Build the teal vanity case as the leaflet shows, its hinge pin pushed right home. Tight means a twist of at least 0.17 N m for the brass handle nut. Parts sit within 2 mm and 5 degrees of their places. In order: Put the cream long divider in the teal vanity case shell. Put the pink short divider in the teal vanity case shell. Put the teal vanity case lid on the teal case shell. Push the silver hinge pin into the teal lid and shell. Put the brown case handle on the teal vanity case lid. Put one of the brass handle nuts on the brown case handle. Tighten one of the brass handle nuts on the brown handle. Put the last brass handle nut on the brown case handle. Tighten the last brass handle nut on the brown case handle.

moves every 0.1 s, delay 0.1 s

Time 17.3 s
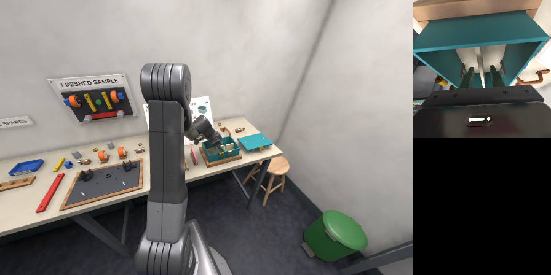C537 R521639407548586516468500595036e475523336

R492472496498496502500
R489476496494488507500
R486482495491480512500
R483486494492475514500
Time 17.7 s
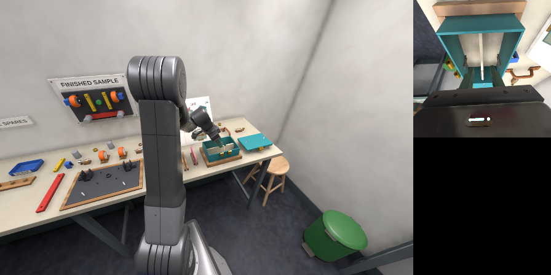C537 R519629406545588516464501593036e474519327

R481487492494473514500
R478490491497472513500
R477492491501472512500
R476495490505471510500
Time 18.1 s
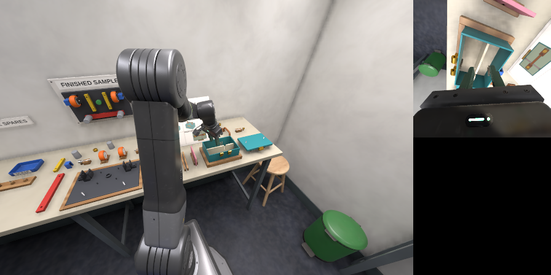C537 R510623403517597520429498570036e475515319

R475496490508471509500
R475498491511472507500
R476500491513473504500
R475501491516474501500
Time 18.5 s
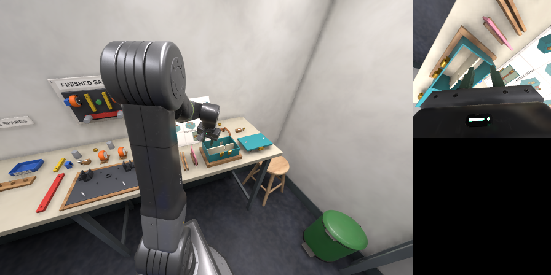C537 R499621400493594532408482534036e475512310

R476502492519475499500
R477503492521477496500
R478504493521479493500
R479506494520482490500
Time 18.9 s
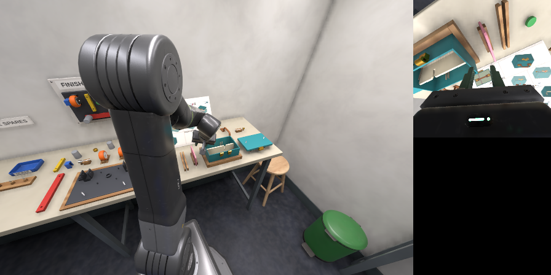C538 R489626393479583551402480491036e475514299

R481508495518485490500
R486508497512491493500
R492508500505496496500
R495506501
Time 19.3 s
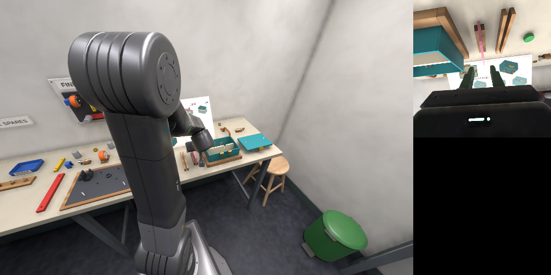C538 R482629392476572565405497469036e475513298

R497503501
R499501500
hold
hold
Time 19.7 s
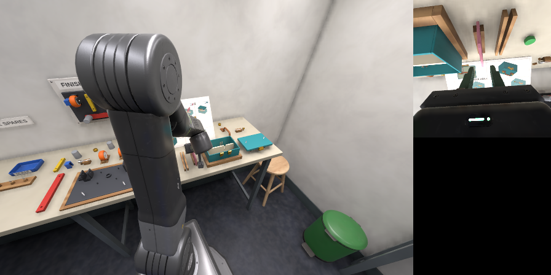C537 R481628395478571567405499469036e475510303

hold
hold
hold
R500500500
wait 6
R498504504501500500500
R496509509
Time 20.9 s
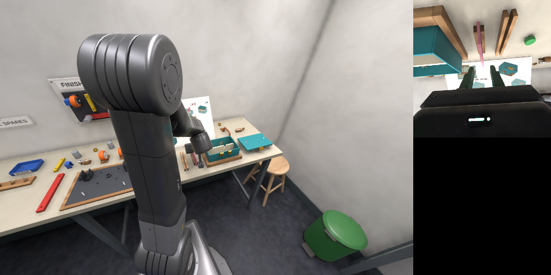C538 R480631392477571566406499467036e475514300

R494513513
R493514514
R494513513
R496511511
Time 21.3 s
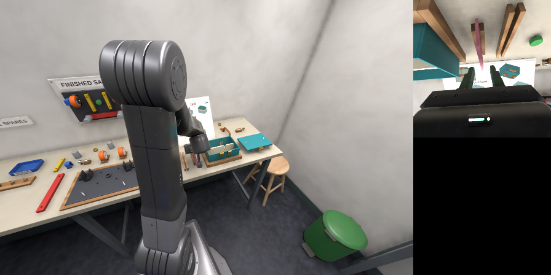C537 R479633401478571567405500469036e476512312

R497509508501499500500
R497507506
hold
hold
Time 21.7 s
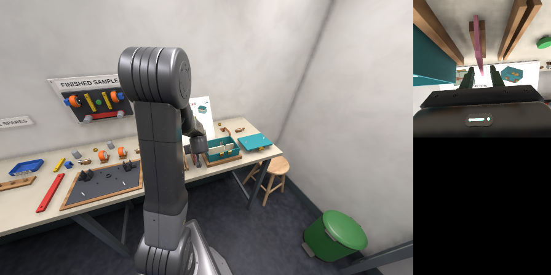C537 R477637405477570567405500468036e477515318

R500499499
R500500499500500500464
hold
hold
hold
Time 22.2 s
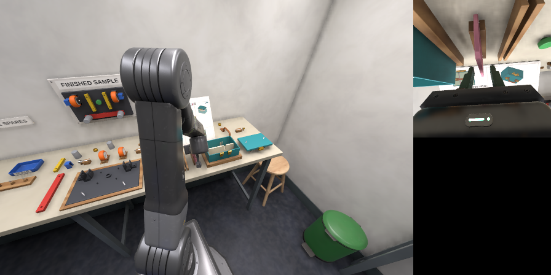C537 R477638405477570567405500468036e477515319

hold
hold
hold
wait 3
R500491500
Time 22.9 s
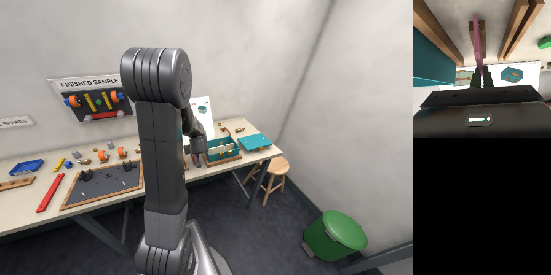C537 R477638405477570567405500468005e477515319

R500482500
R501472500
R504465500
R514461503
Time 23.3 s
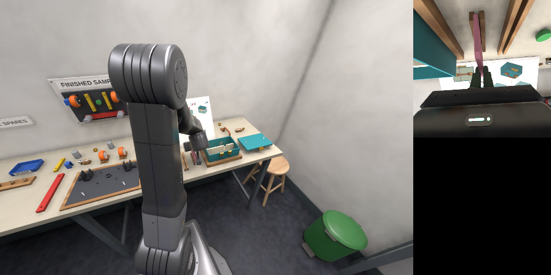C537 R478633405477570567405499468005e475513313

R525462507
R536468510
R541475512
R545482513
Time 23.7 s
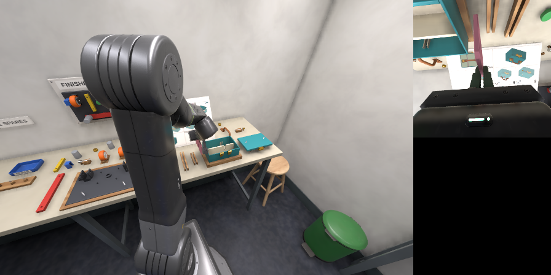C538 R487619405476570567406500466005e476514301

R546488514
R547493514
R547497514
R543503512
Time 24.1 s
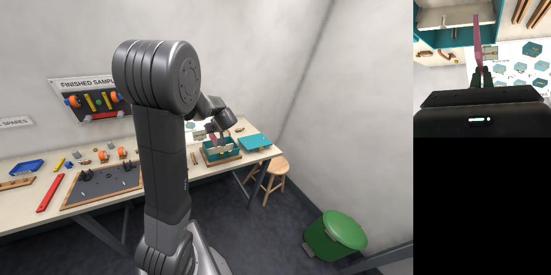C537 R508610414477570567405499468005e482512309

R536507510
R523509506
R511509503
R503506500500501499500
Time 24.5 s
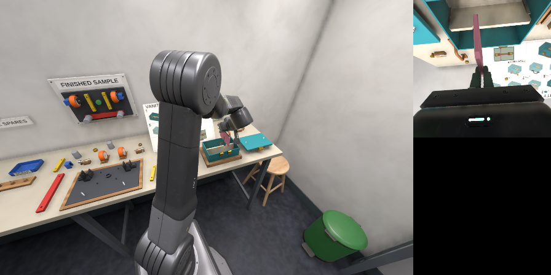C537 R523612418477570567405500468005e490516317

R500503499
hold
R499500499
hold
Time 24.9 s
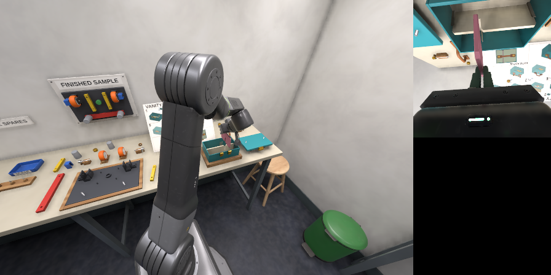C537 R524614418478571567405500468005e491517318

hold
R499502499
R499506499
R499514499
R500520499
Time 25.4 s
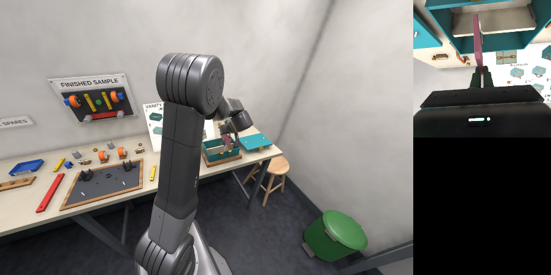C537 R524616418478571567405500468005e491517319

R500525499
R499527499
R499528499
R499526499
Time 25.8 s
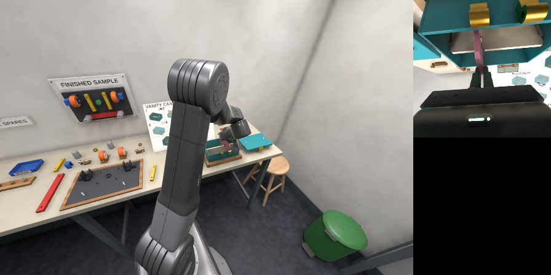C537 R524628418478570567405500468005e495520324

R500520499
R500513499
R499508499
R499505499
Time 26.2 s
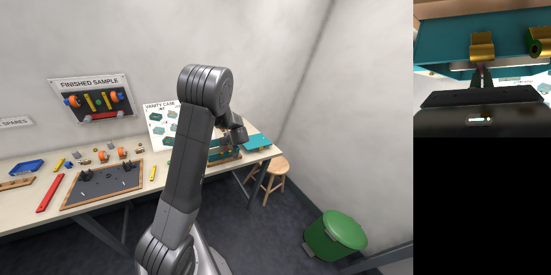C537 R524635418478571567405500468005e498523329

R499503499
R500501499
hold
hold
R499501499499500500531
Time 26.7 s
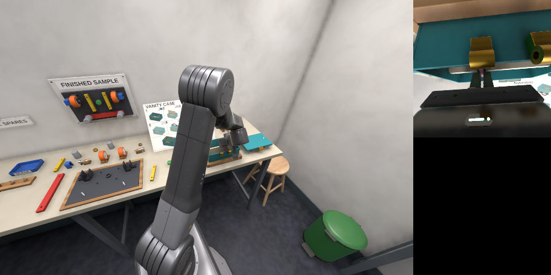C538 R523640415477570567406500467005e499528327

hold
hold
hold
hold
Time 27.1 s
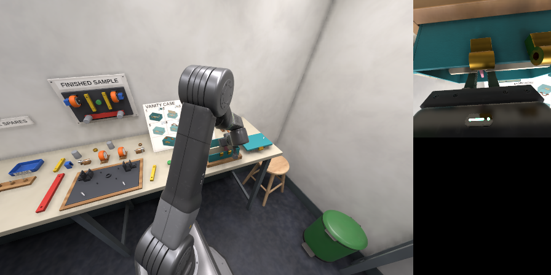C537 R524637418478571567405500468032e499524330

hold
R500499500
hold
hold
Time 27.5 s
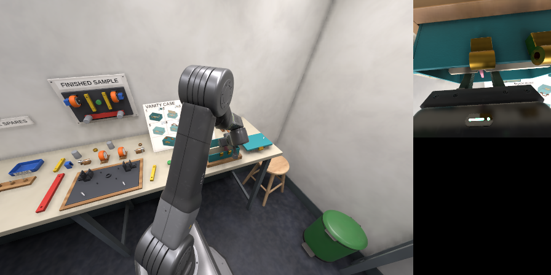C537 R524637418478571567405500468036e499524330

hold
R500492496
R501484493
R502477490
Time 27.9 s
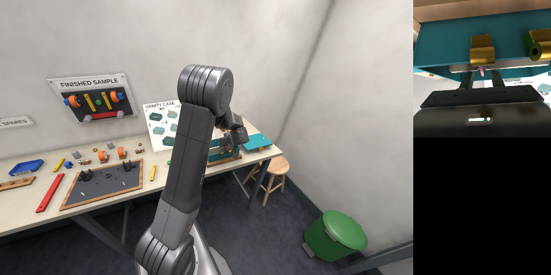C537 R524635417478571567405500468036e498524329

R505475489501500500497
R515478491502500500500
R526484495503500501500
R539491498505500502496
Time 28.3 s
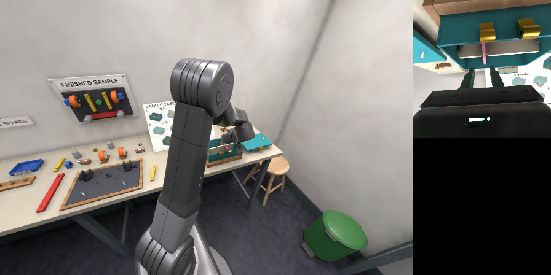C538 R528629411476570568406500467033e497523319

R547496500506500502500
R551499502507500502500
R550501503507500502500
R545504504506500502500
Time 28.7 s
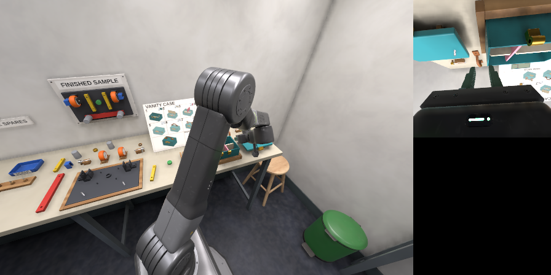C538 R548628412474562574406500467030e508528321

R538507506505500502500
R525508506503500501500
R512507505
R503504504
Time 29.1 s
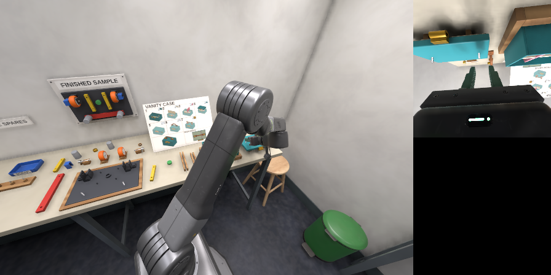C538 R562631414472558577406500466030e520536324

R499503502
R499501501
hold
hold
hold
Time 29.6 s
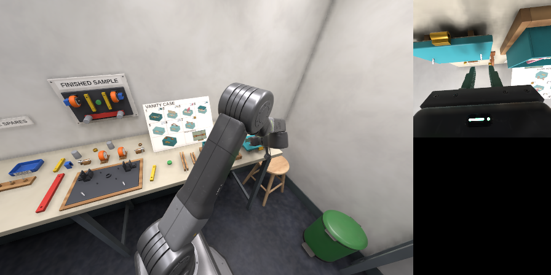C538 R563632415473558577406500467030e522537326

R498506504501500500500
R497512509
R496515512
R496513511
R496512509500501500500
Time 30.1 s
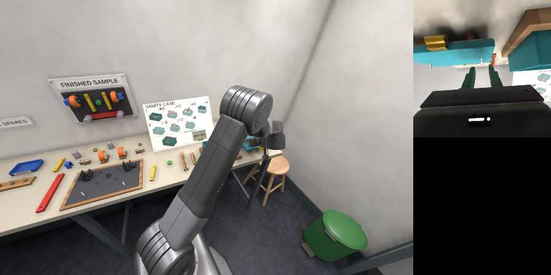C538 R562637419472557577406500467030e523540329

R496510508
R497505505
R498502501
hold
